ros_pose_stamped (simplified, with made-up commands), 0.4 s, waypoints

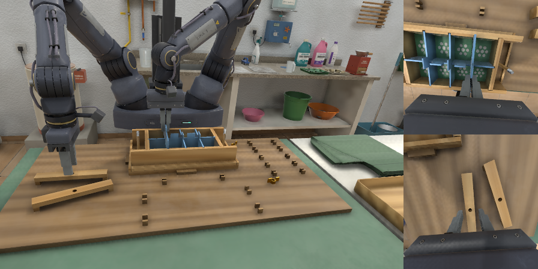R 497 -305 63, 0 0 -100, 100 1 0, 36. L 371 -44 112, 0 0 -100, 1 -100 0, 3. Base. Camera 1114 -108 452, -87 22 -43, 21 98 7
right_pose: {position: {x: 0.4971, y: -0.3045, z: 0.0630}, orientation: {x: 0.705, y: 0.710, z: 0.002, w: 0.002}}
right_gripper: {position: 0.0363}
left_pose: {position: {x: 0.3715, y: -0.0445, z: 0.1120}, orientation: {x: -1.000, y: -0.003, z: 0.000, w: 0.001}}
left_gripper: {position: 0.0030}
base: {forward: 0.0000, left: 0.0000, turn_left: 0.000}

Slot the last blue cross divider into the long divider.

right_pose: {position: {x: 0.4973, y: -0.3041, z: 0.0629}, orientation: {x: 0.705, y: 0.709, z: 0.000, w: 0.001}}
left_pose: {position: {x: 0.3715, y: -0.0445, z: 0.1000}, orientation: {x: -1.000, y: -0.006, z: -0.001, w: 0.000}}
left_gripper: {position: 0.0000}
base: {forward: 0.0002, left: 0.0005, turn_left: 0.000}
